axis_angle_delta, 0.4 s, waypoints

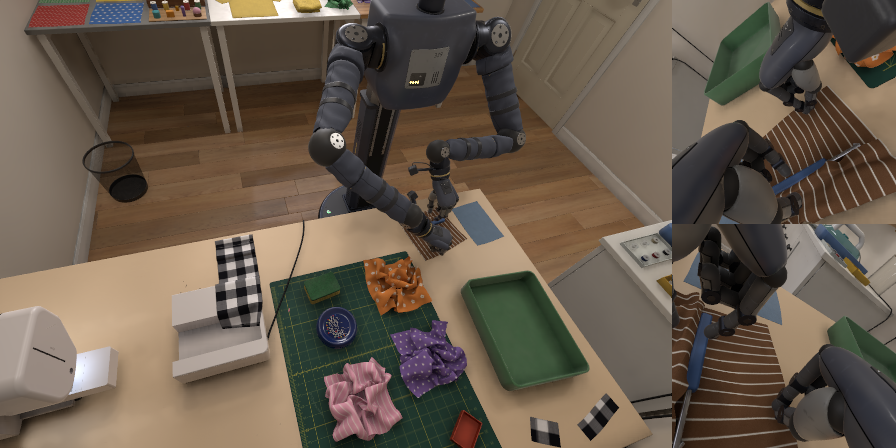R 513 -27 765, 5 13 -99, 33 93 14, 0, tips 11 44 123, 17 50 125, 6 45 63, -10 43 56, -22 42 51. L 401 15 795, -2 0 -100, -98 -18 2, 10, tips 15 -29 124, 15 -64 125, 6 -44 74, -10 -40 66, -22 -39 60. Base. Camera 954 -574 1677, -54 23 -81, 28 96 8

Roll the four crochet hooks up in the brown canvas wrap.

right position: 0.0 0.0 -0.1; thumb: 0.7 2.6 -1.3; index: 0.5 -2.7 -1.6; middle: 0.0 0.0 0.0; ring: 0.0 0.0 0.0; little: 0.0 0.0 0.0
left position: 0.1 -0.1 -0.2; gripper: 1.0; thumb: 0.0 0.0 0.0; index: 0.0 0.0 0.0; middle: 0.0 0.0 -0.1; ring: 0.0 0.0 0.0; little: 0.0 0.0 0.0
base: 0.0 0.0 0.0
